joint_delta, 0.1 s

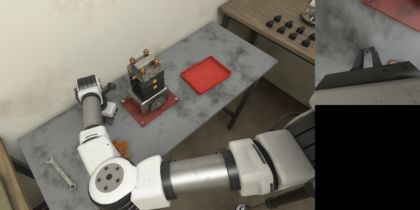R joints -64 80 104 82 99 75 35, 764 211 733, 1 0 -100, -82 -57 0, 22. Torso joints 646. Base. Camera 305 287 1458, 45 -32 -84, -63 -77 -4

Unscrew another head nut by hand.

R494508496512497501521505 B500500500
